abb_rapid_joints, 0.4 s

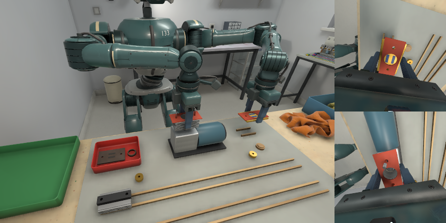R joints 97 4 -93 79 -82 88 -15, 453 56 946, -1 1 -100, 100 0 -1, 49. L joints 108 64 -112 102 96 -83 -53, 449 340 919, 0 1 -100, 100 1 0, 57. Torso joints 348. Base. Camera 869 -106 1279, -81 19 -56, 23 97 0
T_ROB_R: MoveAbsJ [96.8,3.9,-93.2,79.1,-81.8,88.3,-15.1], vmax, fine, tool0;
T_ROB_R: g_MoveTo 49.5;
T_ROB_L: MoveAbsJ [108.2,63.8,-112.4,102.2,96.2,-83.1,-53.2], vmax, fine, tool0;
T_ROB_L: g_MoveTo 57.4;
Set_torso [347.9];
Set_base [0.0,0.0,0.0];

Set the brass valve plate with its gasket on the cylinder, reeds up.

T_ROB_R: MoveAbsJ [94.9,4.1,-94.5,79.4,-83.5,86.4,-15.1], vmax, fine, tool0;
T_ROB_R: g_MoveTo 33.9;
T_ROB_L: MoveAbsJ [113.2,57.1,-106.2,94.3,102.2,-93.1,-54.0], vmax, fine, tool0;
T_ROB_L: g_MoveTo 45.5;
Set_base [-0.1,0.0,0.0];
